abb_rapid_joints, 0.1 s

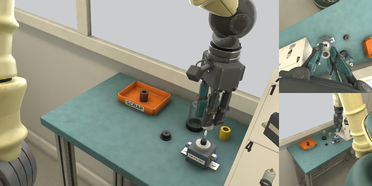R joints 157 -1 -66 128 29 -47 -8, 331 -618 946, -1 0 -100, 98 22 -1, 22. Torso joints 460. Camera -217 -425 1353, 84 -4 -54, -1 -100 5
MoveAbsJ [157.0,-0.9,-66.4,128.2,29.4,-47.1,-8.3], vmax, fine, tool0;
g_MoveTo 22.0;
Set_torso [459.9];

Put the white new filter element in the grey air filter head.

MoveAbsJ [156.6,0.5,-65.4,128.9,30.2,-44.8,-8.8], vmax, fine, tool0;
g_MoveTo 1.2;
